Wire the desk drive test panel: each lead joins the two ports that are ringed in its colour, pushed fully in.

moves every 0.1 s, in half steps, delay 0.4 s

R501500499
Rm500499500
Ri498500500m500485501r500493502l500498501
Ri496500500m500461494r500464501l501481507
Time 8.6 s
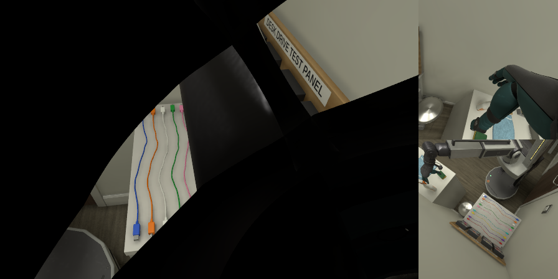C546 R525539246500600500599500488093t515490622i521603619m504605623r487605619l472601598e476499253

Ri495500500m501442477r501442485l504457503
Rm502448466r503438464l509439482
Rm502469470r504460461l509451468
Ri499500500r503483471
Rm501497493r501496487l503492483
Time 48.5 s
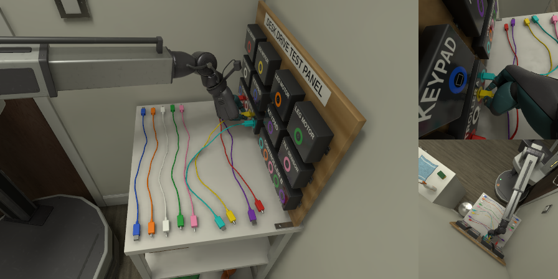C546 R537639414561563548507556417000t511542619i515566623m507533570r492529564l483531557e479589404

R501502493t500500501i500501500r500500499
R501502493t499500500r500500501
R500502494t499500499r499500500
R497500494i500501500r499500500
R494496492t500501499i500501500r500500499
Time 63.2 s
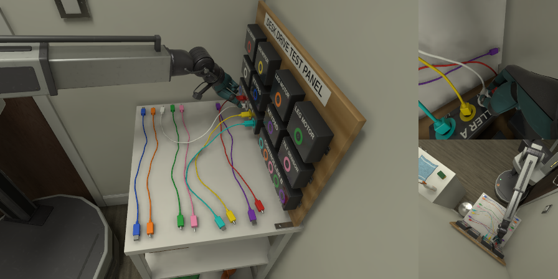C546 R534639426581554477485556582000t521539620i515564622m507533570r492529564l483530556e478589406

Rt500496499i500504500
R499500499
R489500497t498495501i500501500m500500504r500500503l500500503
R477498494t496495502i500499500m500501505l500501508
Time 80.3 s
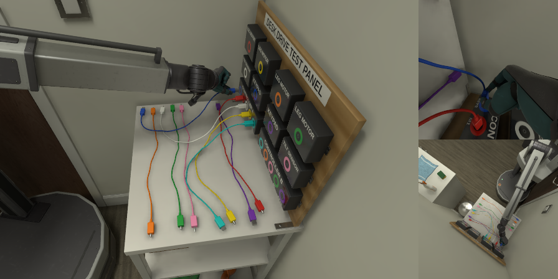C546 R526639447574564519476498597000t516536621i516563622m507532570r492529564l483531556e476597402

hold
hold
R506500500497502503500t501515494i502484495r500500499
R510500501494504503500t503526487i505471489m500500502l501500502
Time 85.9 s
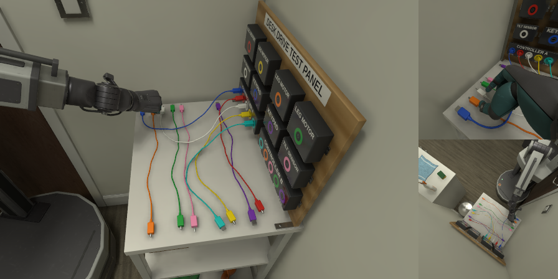C546 R454645429488585552592490537010t516527622i515568623m506536587r492531578l481532570e413596380

hold
R501500499
hold
R503502500
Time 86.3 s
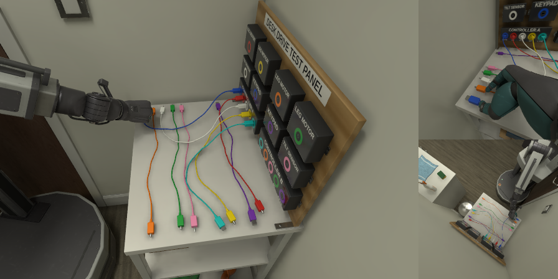C546 R445651427485576563598502521010t516527622i515568623m506536587r492531578l481532570e406602378

R500504511
R497510525500502503500
R497516528
R499522524500502500500
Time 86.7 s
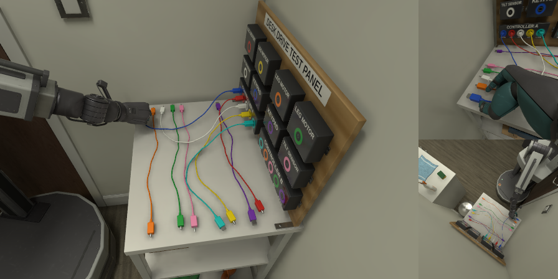C546 R443652427485574565598505518010t516527622i515568623m506536587r492531578l481532570e405602378

R499522516
R499518507
R500510500
R501504499
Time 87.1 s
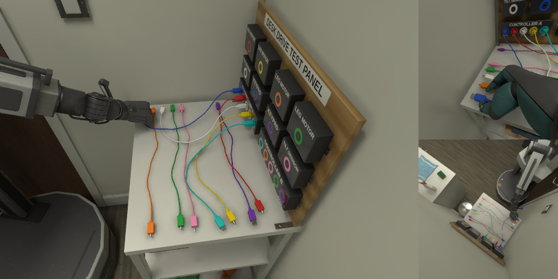C546 R443654431484574565598506517010t516527622i515568623m506536587r492531578l481532570e405604382

hold
Rt500501500
Rt499505500i500496499
Rt499508500i500493499
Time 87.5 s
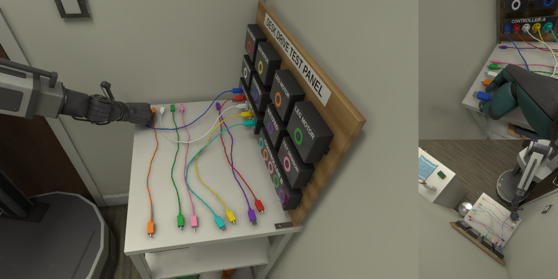C546 R443658434485574565598505517010t516527622i515568623m506536587r492531578l481532570e405607384

Rt499505500i500495499
Rt500503499m500499499r500500499l501500499
Rt501507497i501494499m500498496r500499496l502499496
Rt500505498i500496500
Rm500498496r500499496l502499496
Rt500504499i500496499m500498496r500499496l501499496
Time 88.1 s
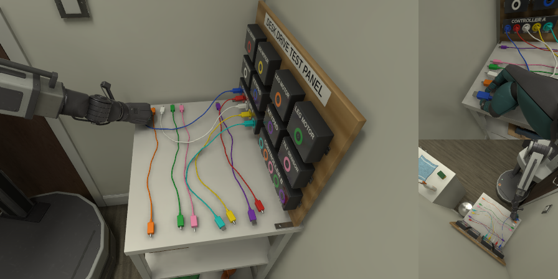C546 R443658434485574565598505517002t515532622i516563622m506536587r492531578l481532570e405607384

Rt500506499i501494499m500498496r500499496l501499496
Rm500499496r500499496
R501498499t500507498i501493498m500499496r500499496l501500498
R501488499t500508498i501492499m500499496r500499496l501500498
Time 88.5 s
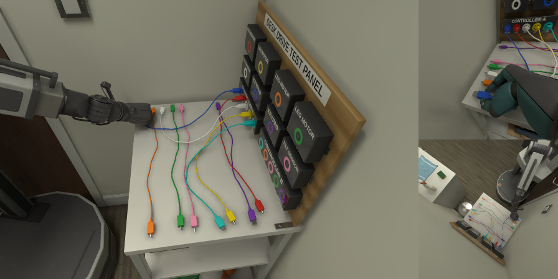C546 R443658434485575565598505517000t515534621i516562622m506534583r492530574l483531566e405607384

R504474496500502500500i501492498m500499496r500500496
R521462487500512503500l500501498
R544454479500522506500t501508497m500500497r500500497
R562448469501532507500
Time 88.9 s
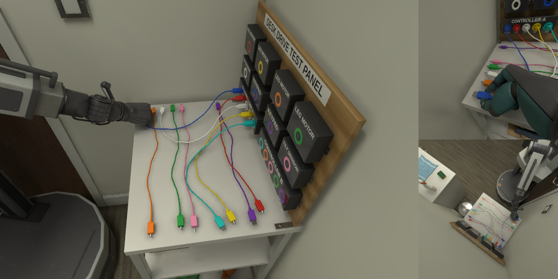C546 R443658434485575565598505517000t515534622i516562622m506533578r492529570l483530562e405607384

R572446465500538506500m500501498r500500497l501500499
R578448462500540506500t501509497i501491498m500501498
R581452462501540504500t502511497i502489498m500500498
R583458462501540504500t501513496i502487497m500500498r499500497
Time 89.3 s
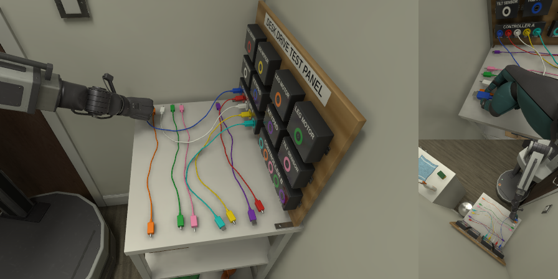C546 R447651432489574566599507509000t515534622i516562622m506532574r492529567l483531559e406601384

R585462463501540504500t502514495i503485496
R583464465501540501500t502517493i502484495
R582466466500540500500t502519493i502483495
R578470470500540500500l501500500
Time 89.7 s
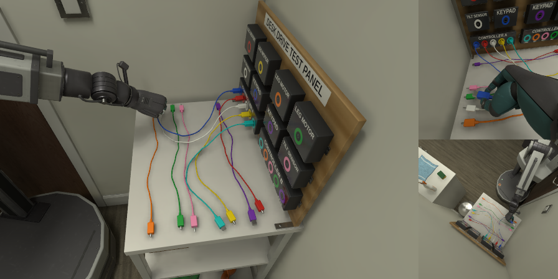C546 R465639423506574567597512478000t515535622i516562622m507533572r492529565l483531558e413591384

R576472474499542501500m500500499
R574472477497542500500
R574474480497540497500
R569474484496540496500
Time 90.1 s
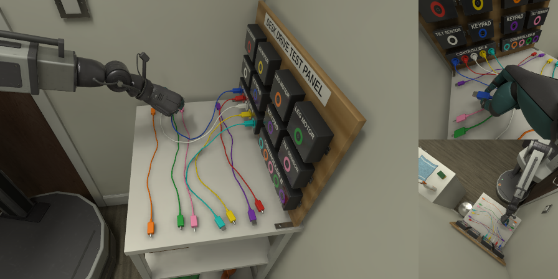C546 R483632416523574563587514452000t515535622i516561622m507533571r492528565l483531557e423585386

R568476489496540496500
R568476491496540496500
R566480493496540496500
R564480496496540496500
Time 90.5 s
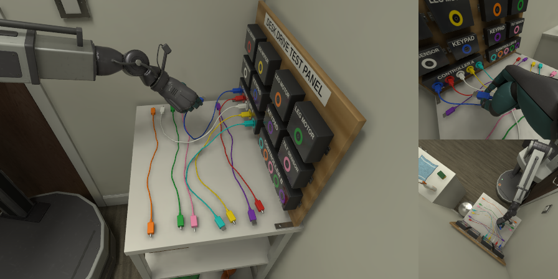C546 R499626412540575553570513429000t515534622i516561622m507533570r492528564l483531557e434581392

R565480497496540496500
R566480499494540497500
R565480500493538496500
R555484499496532496500
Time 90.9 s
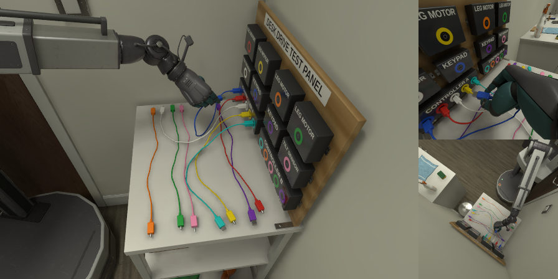C546 R513621409555575537547508412000t515534622i516561622m507533570r492528564l483531557e446578402

R544488499497526497500t502516494i502486496
R524492499t502510496i501491498
R508496500499504499500t502508497i501493498l500500501
Rm500500501r500501499
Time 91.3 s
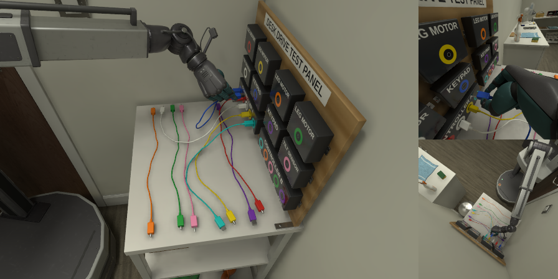C546 R527617409565574517521504402000t515534622i516561622m507533570r492528564l483531557e462576414

hold
hold
hold
R510500499500500506500
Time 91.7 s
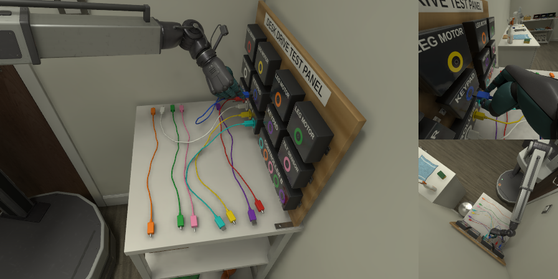C546 R531616409567574510512502401000t515534622i516561622m507533570r492528564l483531557e470575419

R520500500501498510500
R521500499500498508500
R514500500
hold
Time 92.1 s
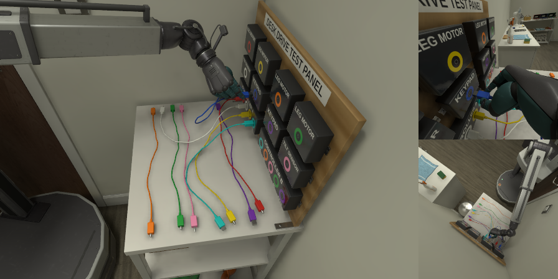C546 R531616409567574510513502401000t515534622i516562622m507533571r492529564l483531557e470576419

R504500499t501509497i502491498
R504500499t501511497i502489498
Rt501512496i502487497m500500499
Rt502513495i502484496
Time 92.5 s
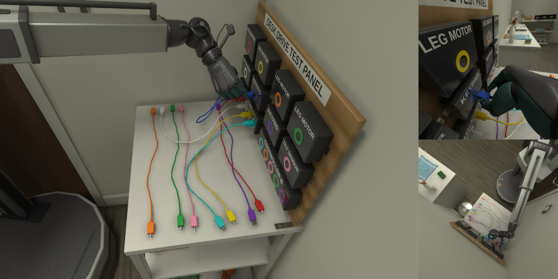C546 R535616409563577511513503401000t515535622i516562622m507533571r492529564l483531557e475574419

Rt503515494i503482495
Rt503517493i503481494l501500500
Rt503518493i503483495
hold
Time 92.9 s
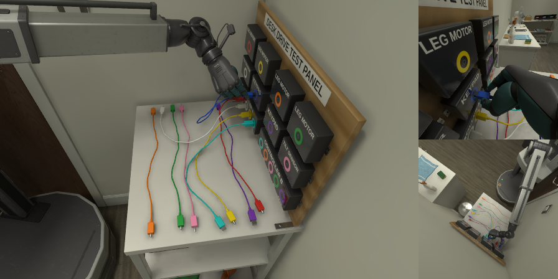C546 R535616409563577510513503401000t514535622i516562622m507533571r492529564l483531557e475574419

hold
hold
hold
hold
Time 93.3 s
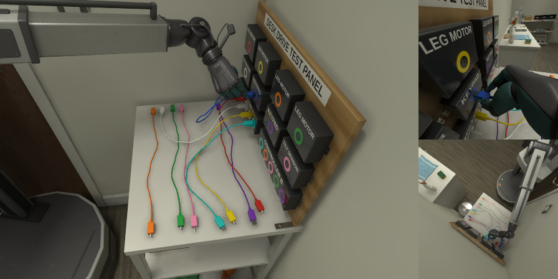C546 R535616409563577510513503401000t514535622i517561622m507533570r492529564l483531557e475574419

R507500501503504500500t504521491i503477492l501500501
R511500503506508503500t506532483i506466484m500500501
R514502506504506501500t507535480i505461480
R516502507t507535479i502459478
R516504507t510536479i507460479m500500499
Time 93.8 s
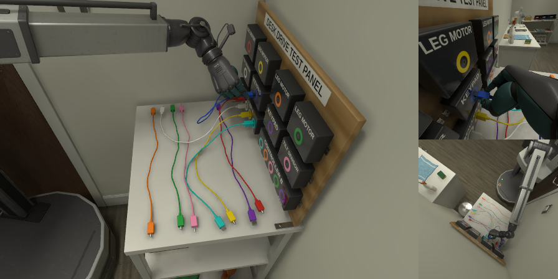C546 R535616409563577510513503401000t514535621i517562622m507533570r492529564l483531557e475574419

R514504506i508461480
R517504506t510535480
R518504507t511533481i508462482
Rt508533481i507463482l501500500
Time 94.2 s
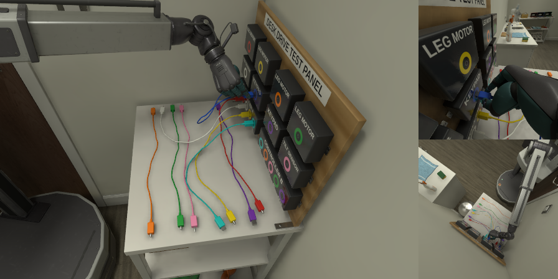C546 R536616410563577509509505401000t512536621i516561622m507533571r492529564l483531557e478573421

hold
Rt508531482i507463483
Rt509532482i508462482
Rt509534480i508459480
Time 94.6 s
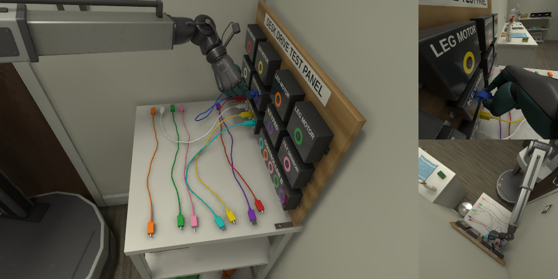C546 R537615410563577509508505400000t512537621i516562622m507533570r492529564l483531557e479574421

hold
hold
hold
hold
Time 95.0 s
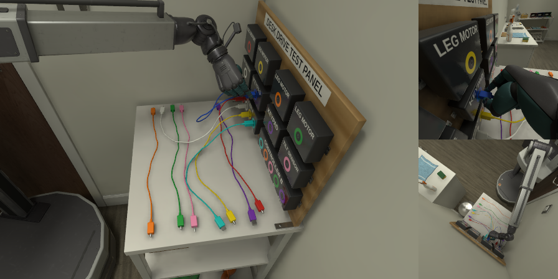C546 R538616410563577509508505400000t511538620i516563622m507533570r492529564l483531557e480574422

hold
R511502506
R516502507
R516502507
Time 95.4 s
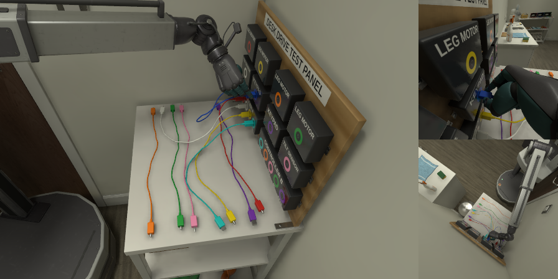C546 R538616410563577509508505400000t511539620i516563622m507533570r492529564l483531557e480574422

hold
R514504506
hold
R513504504t508525487i506467487
R506504500t503509497i502488498l500501500
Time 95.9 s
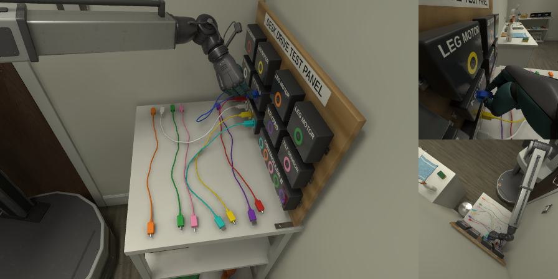C546 R538615411563577509508505400000t510539620i515564622m507533570r492529564l483531557e480573422

R499504493t500499500i500501500r500500499l499500500
R499504493r500500501l500499500
R499502496t499500499i499502500r500500501l501500500
R496498496r500500501l501500500
R493494496t499499499i499503500r500500499
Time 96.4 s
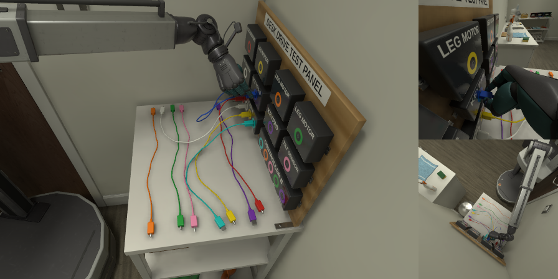C546 R538615410563577509508505400000t510538620i516564623m507533570r492529564l483531556e480573422

R482486493t502494500i500504500m500500504r500500503l500500504
R470478493500498500500t503494501i500502500m500500506l500499505
R463472500494490506500t504492501i500502500m500501505r499500503l500500508
R462468510487482510500t503496501m500500507r499500503l500501505
